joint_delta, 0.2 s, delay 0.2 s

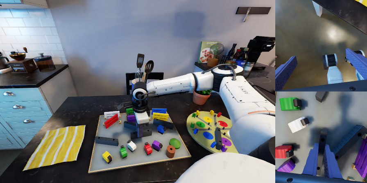R joints 97 66 -110 110 -92 76 -17, 420 -329 35, 1 0 -100, 87 -49 1, 14. L joints 105 48 -87 114 104 -98 67, 396 194 200, 0 0 -100, 0 -100 0, 128. Torso joints 301. Base. Head -42 31. Camera 137 -60 524, 64 -57 -51, -67 -74 0

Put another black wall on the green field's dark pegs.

R541522531516534560490486 B500500500
